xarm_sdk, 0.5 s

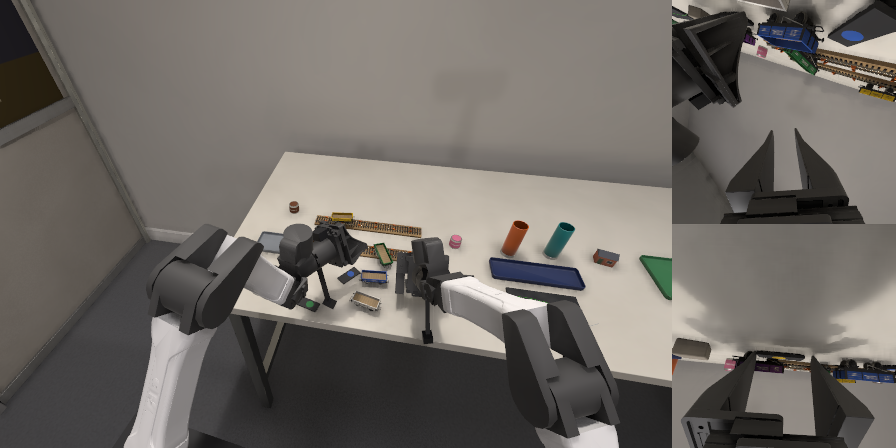R 620 -29 13, 76 14 -64, -19 98 -1, 72. L 611 127 128, 87 -50 -4, 44 80 -42, 28. Camera 35 23 714, 72 20 -66, 27 -96 0
right.set_servo_cartesian([620.2, -28.6, 13.4, -179.3, 50.2, -168.6])
right.set_gripper_position(817)
left.set_servo_cartesian([611.0, 126.7, 128.1, -95.8, 65.1, -125.2])
left.set_gripper_position(316)

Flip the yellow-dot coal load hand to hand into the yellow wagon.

right.set_servo_cartesian([621.6, -28.0, 13.1, -179.4, 50.3, -168.6])
right.set_gripper_position(647)
left.set_servo_cartesian([610.9, 126.6, 128.1, -95.8, 65.1, -125.2])
